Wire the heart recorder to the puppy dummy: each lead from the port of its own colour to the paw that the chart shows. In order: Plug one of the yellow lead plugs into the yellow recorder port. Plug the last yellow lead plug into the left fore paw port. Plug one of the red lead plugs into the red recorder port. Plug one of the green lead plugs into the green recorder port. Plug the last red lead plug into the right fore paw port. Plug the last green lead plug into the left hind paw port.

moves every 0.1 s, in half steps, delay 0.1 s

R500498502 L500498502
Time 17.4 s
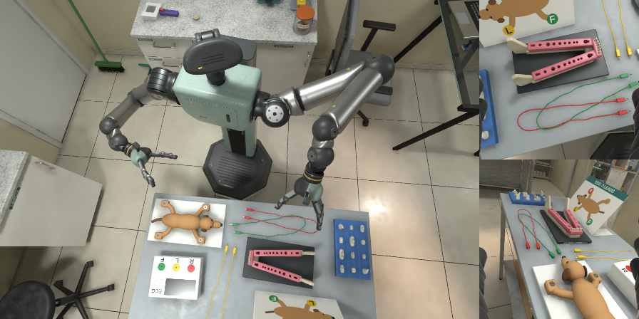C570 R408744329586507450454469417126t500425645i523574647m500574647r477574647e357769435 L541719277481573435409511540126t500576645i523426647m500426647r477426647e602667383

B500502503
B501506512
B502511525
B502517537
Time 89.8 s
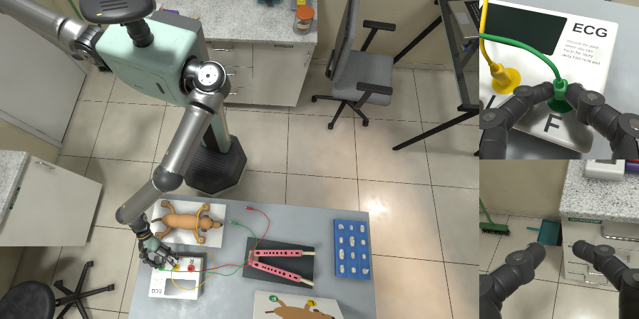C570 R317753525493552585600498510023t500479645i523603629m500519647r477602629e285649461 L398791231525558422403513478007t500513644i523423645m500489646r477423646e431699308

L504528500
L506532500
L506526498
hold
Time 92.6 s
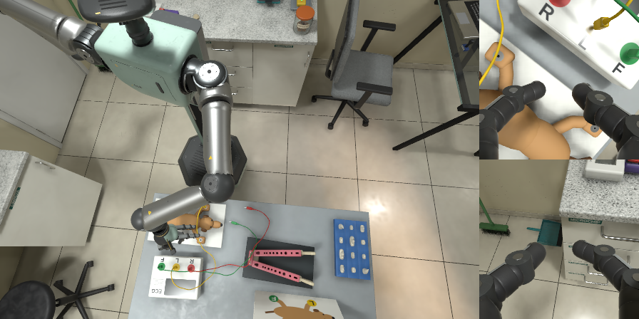C570 R317753525493552585600498510023t500479645i523603629m500519647r477602629e285649461 L429775257503597477417489446023t500521645i523398630m500481646r477398629e490676296

L630506542536482528500
L626512540532484526500
L630516542531482524500
L626518542531484524500
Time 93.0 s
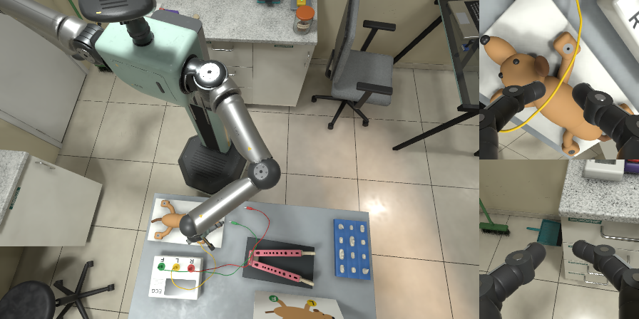C570 R317753525493552585600498510023t500479645i523603629m500519647r477602629e285649461 L452777265487599498426489434023t500521645i523398629m500481646r477397629e519677308

L627522544529484524500
L625526544527486522500
L621530544527486522500
L619534544527486522500
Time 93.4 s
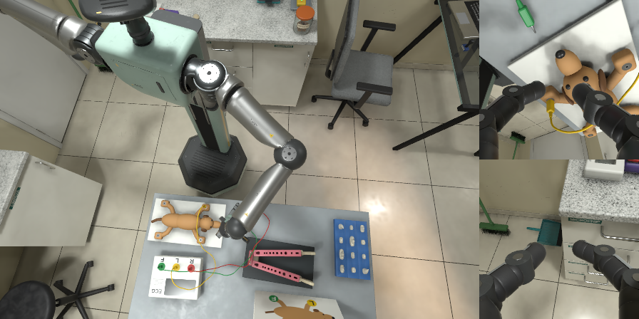C570 R317753525493552585600498510023t500479645i523603629m500519647r477602629e285649461 L482783276467593517437492423023t500521645i523398629m500481646r477397629e534679321

L615540543527484522500
L613548543527484522500
L594556540527486522500
L574560537525488520500
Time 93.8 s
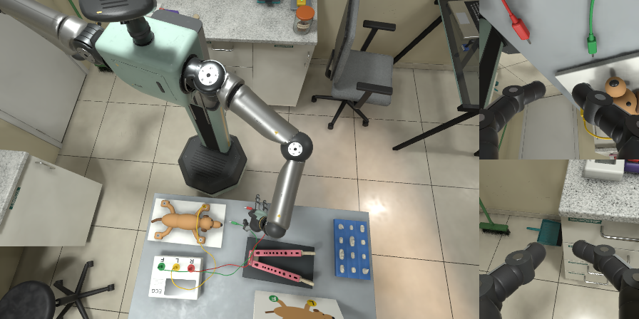C570 R317752525493552585600498510023t500479645i523603629m500519647r477602629e285649461 L503791285452583529446498416023t500521645i523398629m500481646r477397629e534685322

L542556527519490515500e456556469
L519546517513492511500e461550477
L505522508506496506500e477532490
L502506504
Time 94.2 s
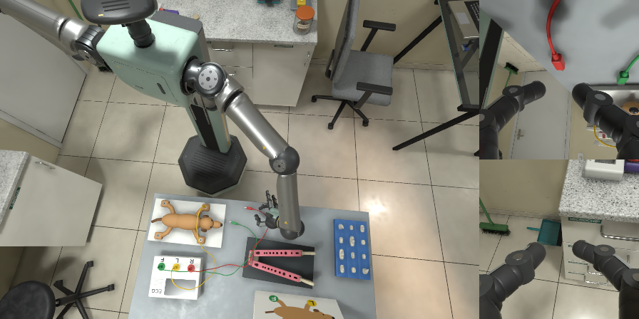C570 R317752525493552585600498510023t500479645i523603629m500519647r477602629e285649461 L511802289441573536452504412023t500521645i523398629m500481646r477397629e525695317

L500500504
hold
L498500502
L485514509
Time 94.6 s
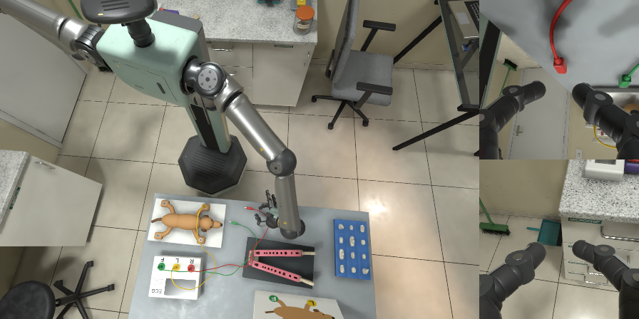C570 R317752525493552585600498510023t500479645i523603629m500519647r477602629e285649461 L511802290441573535452504412023t500521645i523398629m500481646r477397629e525695317

L471528518500502498500
L462536524
L463536522498502500500
L475532518
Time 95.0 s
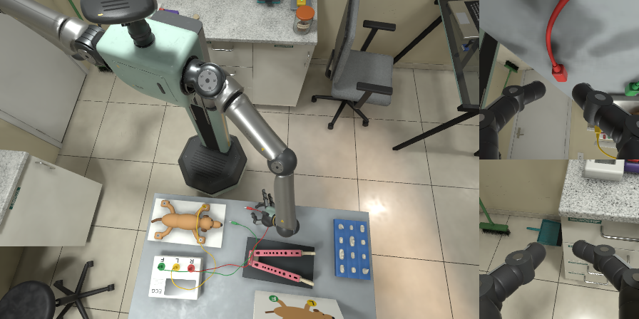C570 R317752525493552585600498510023t500479645i523603629m500519647r477602629e285649461 L505809293442573536451504413023t500521645i523398629m500481646r477397629e526698319

L485524513
L494512508500500500500
hold
Lt500502501
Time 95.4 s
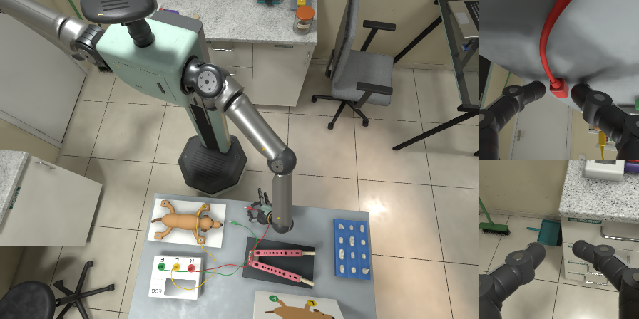C570 R317753525493552585600498510023t500479645i523603629m500519647r477602629e285649461 L502812295442573536451503413022t500520644i523398629m500481646r477397629e526700320

hold
Lt500500501
Lt500497501m500504501
Lt500496501
Lm500504500
Lt500495500m500506500
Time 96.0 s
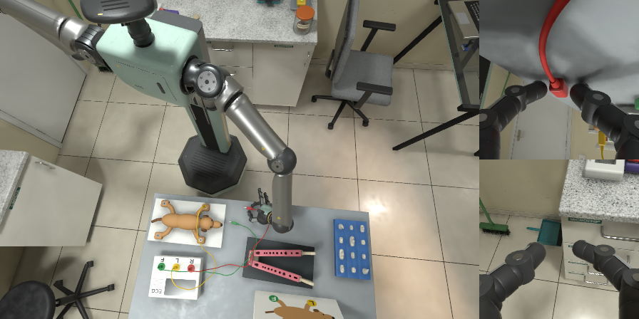C570 R317753525493552585600498510023t500479645i523603629m500519647r477602629e285649461 L502812295442573535451503413016t500518645i523398629m500484647r477397629e527700320

Lt500495500m500506500
Lt500495500
Lt500499499m500502499
Lt500491496i500501502m500514493r500503502
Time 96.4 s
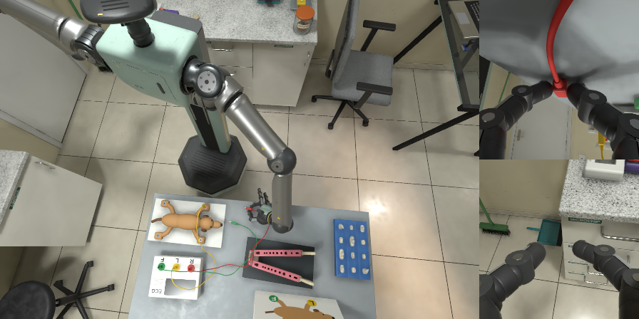C570 R317753525493552585600498510023t500479645i523603629m500519647r477602629e285649461 L502812295442573535451503413011t500516645i523398629m500487648r477397629e526700320

Lt500482491i500504503m500527485r500506505
L504502506t500475487i500506505m500534479r500506505
L506488506t500476488i500506505m500532481r500506505
L508470505i500506505r500506505
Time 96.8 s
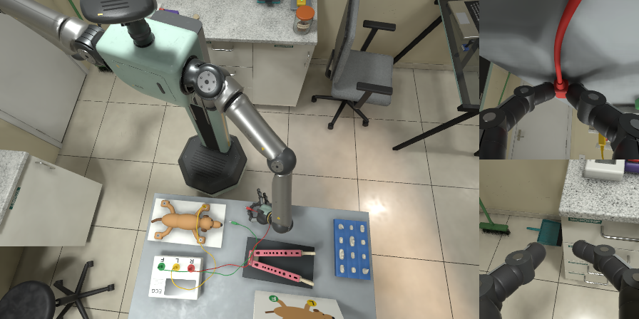C570 R317753525493552585600498510023t500479645i523603629m500519647r477602629e285649461 L502812295442573536450504413007t500514644i523403633m500490645r477403634e527699320

L510450499t500480490i500506505m500529484r500507505
L514440497t500486494i500507505m500520490r500507504
L516446499t500490496i500507504m500514494r500507504
L514458499i500507504r500507504
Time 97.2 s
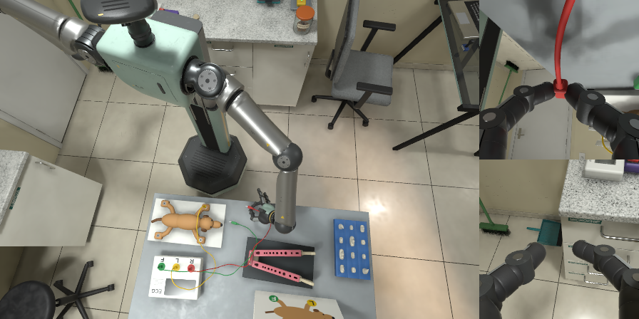C570 R317752525493552585600498510023t500479645i523603629m500519647r477602629e285649461 L504802295442574536451504413007t500514644i523409638m500489646r477411639e532691322

L508478501i500507504r500507504
Li500507504r500507504
L500498500i500507504r500506503
Lr500505502
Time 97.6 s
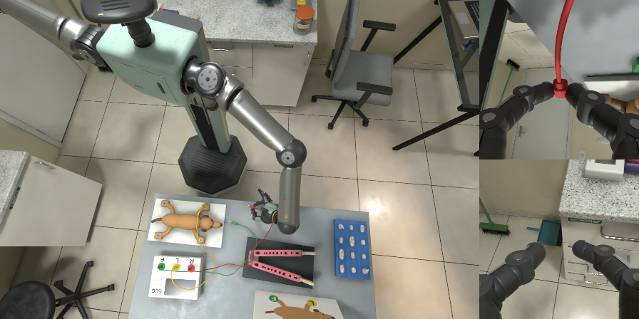C570 R317752525493552585600498510023t500479645i523603629m500519647r477602629e285649461 L506798294442573536451504413008t500514644i523418643m500489646r477419644e533690323

L500496502498502500500
L500486504490506495500
L498474502483512489500
L490458497471520484500
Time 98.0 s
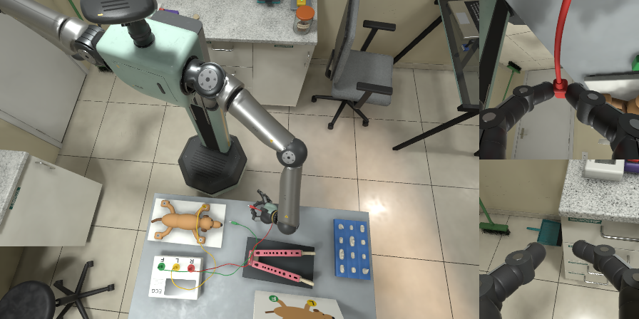C570 R317752525493552585600498510023t500479645i523603629m500519647r477602629e285649461 L506796294445576534448501415008t500514644i523421645m500489646r477423645e537686326

L479446491461528479500
L465442484455532475500
L453446479454532473500
L442450470454532473500i500501500
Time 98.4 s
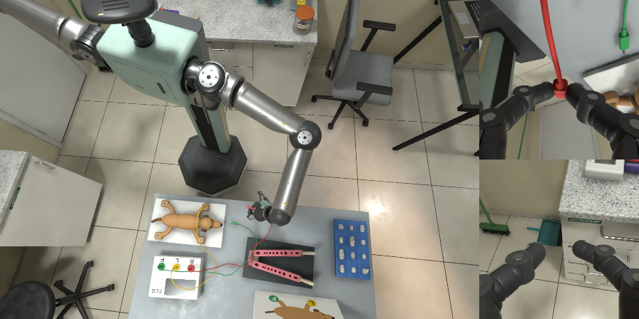C570 R317752525493552585600498510023t500479645i523603629m500519647r477602629e285649461 L500786291465592519430488429008t500514644i523421645m500489646r477423645e545677336

L432456466454532473500t500489495m500517492
L420460459452534473500t500490496i500501500m500515493
L415466454454534473500t500489496m500517493
L407474448454532473500t500486494m500520490
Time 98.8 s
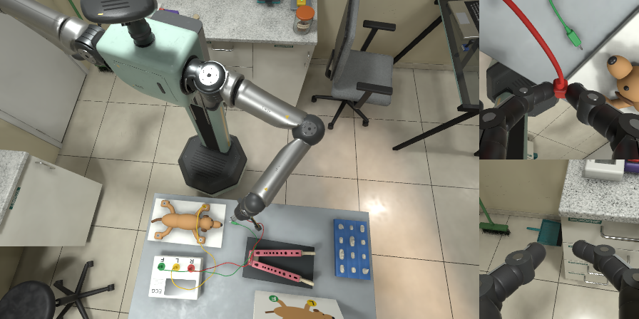C570 R317753525493552585600498510023t500479645i523603629m500519647r477602629e285649461 L485777282486599491412483455008t500514644i523422645m500489646r477423645e543677332

L401480446453532475500t500484493m500523488
L395488443452534475500t500482491m500527485
L394496441452534473500t500480490m500530483e413524414
L395510443453532475500t500478489m500532481
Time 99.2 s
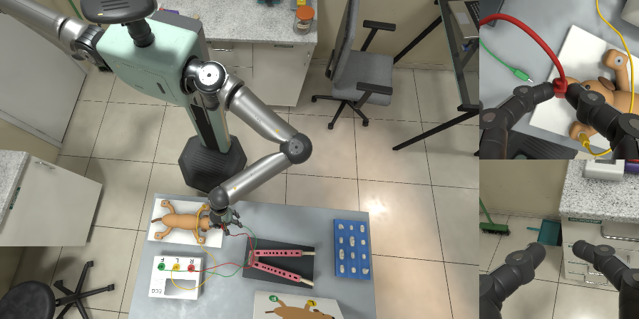C570 R317753525493552585600498510023t500479645i523603629m500519647r477602629e285649461 L463774269498592460402491483007t500514644i523422645m500489646r477423645e528682316

L397524443453532475500
L417544457459528477500
L440554468465524482500
L469554482475516486500
